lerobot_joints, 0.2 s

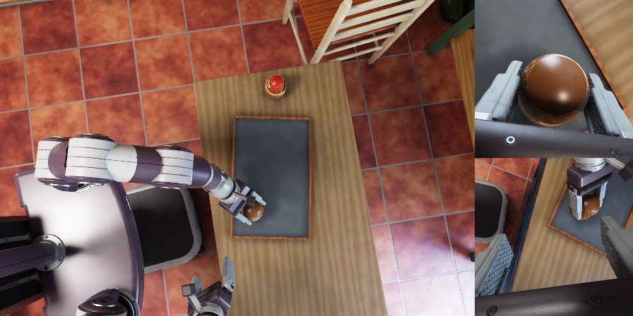R joints 23 4 20 134 58 42 -8, 319 -160 300, 17 55 -82, 88 29 38, 94. L joints -19 43 56 73 143 38 7, 471 -42 67, 43 -54 -72, -78 -62 0, 64. Torso joints 870. Base. Camera 414 -14 1416, 4 11 -99, 97 -26 1
{"right_j1.pos": 23.1, "right_j2.pos": 3.8, "right_j3.pos": 20.2, "right_j4.pos": 134.5, "right_j5.pos": 58.3, "right_j6.pos": 42.4, "right_j7.pos": -8.4, "right_grip.pos": 100, "left_j1.pos": -19.1, "left_j2.pos": 42.7, "left_j3.pos": 55.9, "left_j4.pos": 73.4, "left_j5.pos": 142.5, "left_j6.pos": 37.5, "left_j7.pos": 6.6, "left_grip.pos": 68, "t1.pos": 869.6, "forward.pos": 0.0, "left.pos": 0.0, "turn_left.pos": 0.0}

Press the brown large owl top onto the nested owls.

{"right_j1.pos": 23.0, "right_j2.pos": 3.8, "right_j3.pos": 20.2, "right_j4.pos": 134.5, "right_j5.pos": 58.3, "right_j6.pos": 42.4, "right_j7.pos": -8.3, "right_grip.pos": 100, "left_j1.pos": -14.9, "left_j2.pos": 38.9, "left_j3.pos": 56.0, "left_j4.pos": 76.1, "left_j5.pos": 142.4, "left_j6.pos": 36.7, "left_j7.pos": 7.6, "left_grip.pos": 58, "t1.pos": 869.5, "forward.pos": 0.0, "left.pos": 0.1, "turn_left.pos": 0.0}
